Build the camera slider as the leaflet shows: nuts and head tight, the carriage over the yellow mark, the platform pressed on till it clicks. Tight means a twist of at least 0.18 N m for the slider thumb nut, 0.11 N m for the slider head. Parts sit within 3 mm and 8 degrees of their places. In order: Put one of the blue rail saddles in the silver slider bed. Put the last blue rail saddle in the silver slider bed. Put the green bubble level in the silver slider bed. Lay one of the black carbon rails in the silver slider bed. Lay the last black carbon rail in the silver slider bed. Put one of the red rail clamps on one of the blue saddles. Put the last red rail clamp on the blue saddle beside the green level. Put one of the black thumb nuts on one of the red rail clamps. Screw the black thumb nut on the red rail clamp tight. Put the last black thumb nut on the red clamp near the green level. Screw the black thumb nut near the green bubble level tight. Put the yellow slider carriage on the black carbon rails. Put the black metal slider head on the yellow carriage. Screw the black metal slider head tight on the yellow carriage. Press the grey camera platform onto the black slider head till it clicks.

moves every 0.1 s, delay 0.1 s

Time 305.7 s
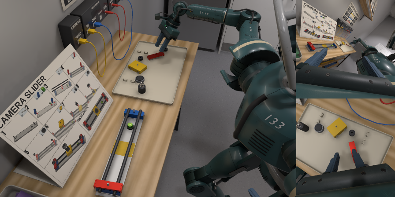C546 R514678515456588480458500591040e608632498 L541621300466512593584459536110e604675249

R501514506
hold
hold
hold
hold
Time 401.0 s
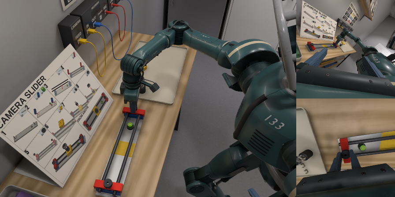C546 R490684418500600500481500402025e533634480 L541621300466512593584459536110e604675248

R500500501500555500500
R500500501500556500500
R500500501500555500500
R500500500500555501500e501498502
R500500500500554501500
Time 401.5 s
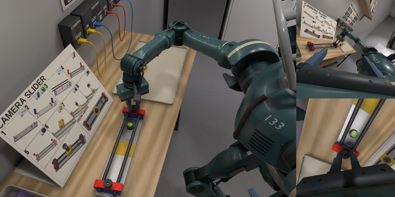C546 R490684418500600500407500462024e533635480 L541621300466512593584459536110e604675248

R500500500499554501500
R499500500499555501500
R499500500500555501500
R499500500500555501500
R499500500500555501500e500498500
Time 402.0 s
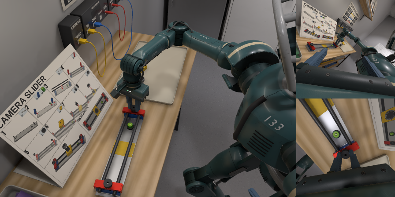C546 R490684418501600500411501546024e532635480 L541621300466512593584459536110e603675248

R499500500500555501500
R499500500500555501500
R499500500500555501500
R499500501500555501500
R499500501500554501500
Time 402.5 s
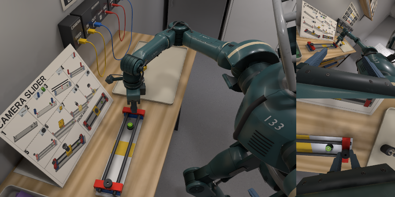C546 R490684418501600499499501600024e533636480 L541621300466512593584459536110e603675248

R499500501501555501500e499498499
R499500501501554501500
R499500501500555501500
R499500501500555501500
R499500502501554501500
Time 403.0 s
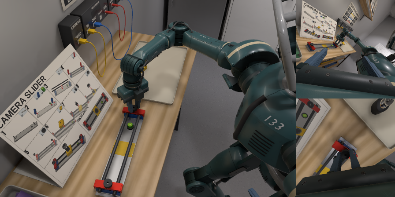C546 R490684418501600499582500557024e533636480 L541621300466512593584459536110e603675248

R499500502500551501500
R499500502500544501514
R499500502500527500509
R500500501500511500500
hold
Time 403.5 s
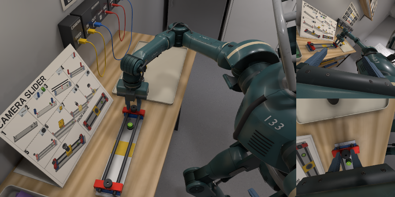C546 R490684418500600500598500482033e533637480 L541621300466512593584459536110e603675248

R500500499500497500500e500495501
R500500500500482500500e499496499
R500500500500466500500
R500500500501454500500
R500501500501448500500
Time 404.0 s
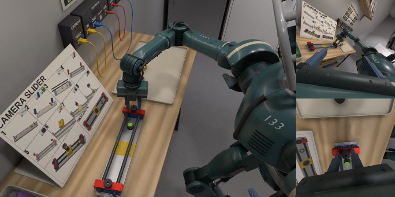C546 R490684418500600500600500496033e533636480 L541621300466512593584458536110e604675248

R500500500500445500500
R500500500500446500500
R500500500500445500500
R500500500500446500500
R500500500500446500500e499496499
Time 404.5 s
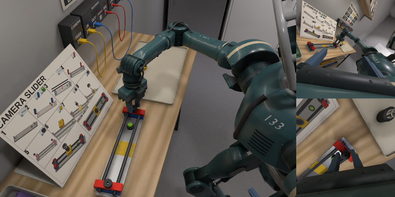C546 R490684418500600500562500578033e533636480 L541621300466512593584459536110e604675248

R500500500501445500500
R500500500501446500500
R500500500500446499500
R500500500500446499500
R500500500500445500500
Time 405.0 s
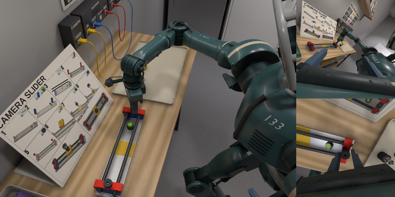C546 R490684418500600500461500592033e533635480 L541621300466512593584459536110e604675248

R500500500500445500500
R500500500500445500500
R500500500500446500500
R500500500501445500500e500495501
R500500500501446500500
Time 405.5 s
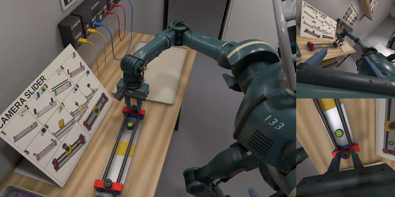C546 R490684418500600499402500519033e533636480 L541621300466512593584459536110e604675248

R500499500500445499500
R500499500500445499500
R500500500500446500500
R500501500500445500500
R500500500501445500500
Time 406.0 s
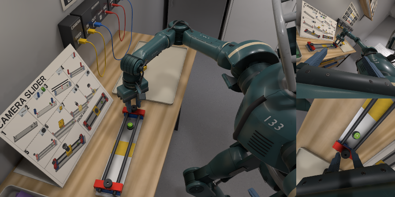C546 R490684418500600500429500430033e533635480 L541621300466512593584459536110e603675248

R500500500501446500500
R500500500500446500500
R500500500500449499500
R500500500500456499500e499497499
R500500500501474500500
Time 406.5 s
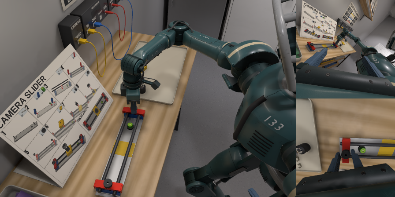C546 R490684418500600499517499401033e533635480 L541621300466512593584459536110e603675248

R500500500500490501500
hold
R500500500500500500467
hold
hold
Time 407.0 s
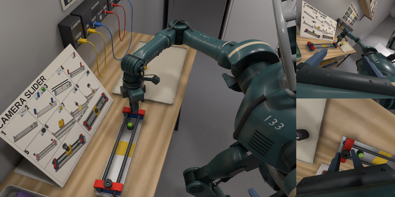C546 R490684418500600500539500408029e533634480 L541621300466512593584458536110e604675248

hold
hold
hold
R499500501500518500500
R499500501500536500500
R499500501500548500500
